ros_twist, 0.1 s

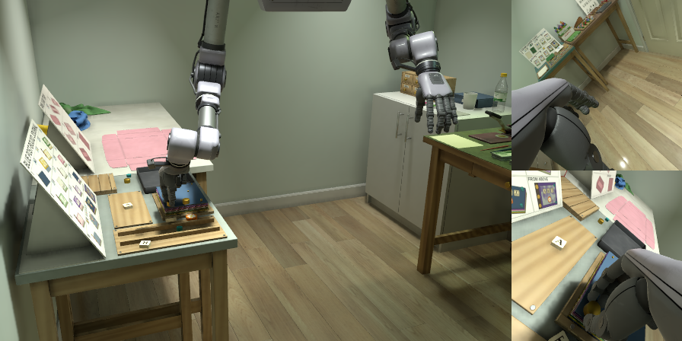R 176 -396 45, 0 0 -100, -94 -33 0, 16, tips 14 31 124, 22 62 125, 5 61 124, -12 43 56, -28 40 51. L 217 313 266, 0 0 -100, -100 0 0, 96, tips 15 12 123, 26 -105 124, 5 -106 125, -16 -106 122, -40 -102 103. Base. Camera 1489 -252 595, -94 7 -33, 8 100 0

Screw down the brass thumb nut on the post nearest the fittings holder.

right_twist: {linear: {x: 0.004, y: 0.009, z: 0.008}, angular: {x: 0.00, y: 0.01, z: 1.74}}
right_gripper: {position: 0.016}
right_thumb: {thumb_x: 0.000, thumb_y: 0.000, thumb_z: 0.000}
right_index: {index_x: 0.000, index_y: 0.000, index_z: 0.000}
right_middle: {middle_x: 0.000, middle_y: 0.000, middle_z: 0.000}
right_ring: {ring_x: 0.000, ring_y: 0.000, ring_z: 0.000}
right_little: {little_x: 0.000, little_y: 0.000, little_z: 0.000}
left_twist: {linear: {x: 0.000, y: 0.000, z: 0.000}, angular: {x: 0.00, y: 0.00, z: 0.00}}
left_gripper: {position: 0.096}
left_thumb: {thumb_x: 0.000, thumb_y: 0.000, thumb_z: 0.000}
left_index: {index_x: 0.000, index_y: 0.000, index_z: 0.000}
left_middle: {middle_x: 0.000, middle_y: 0.000, middle_z: 0.000}
left_ring: {ring_x: 0.000, ring_y: 0.000, ring_z: 0.000}
left_little: {little_x: 0.000, little_y: 0.000, little_z: 0.000}
cmd_vel: {linear: {x: 0.000, y: 0.000}, angular: {z: 0.00}}
